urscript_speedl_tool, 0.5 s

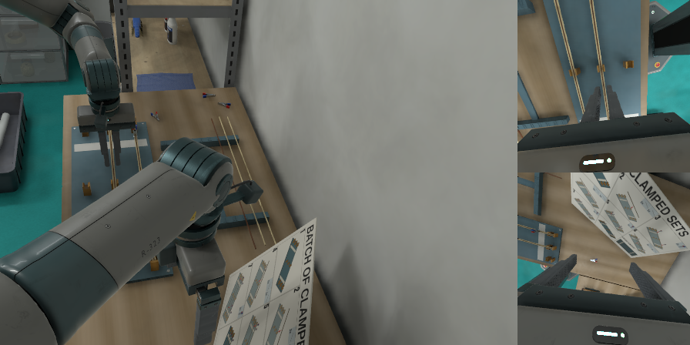R -25 615 357, 0 100 0, 41 0 -91, 128. L -275 842 872, 0 100 0, -96 0 -29, 15. Base. Camera 917, 9 69 72, 99 -14 0

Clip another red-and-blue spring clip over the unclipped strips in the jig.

speedl(in_tool([0.000, 0.000, 0.000, 0.00, 0.00, 0.00]), a=5) # right
rq_move(0) # right
speedl(in_tool([-0.218, -0.132, -0.029, 0.00, 0.00, -0.23]), a=5) # left
rq_move(194) # left
set_base([0.000, 0.000, 0.000])
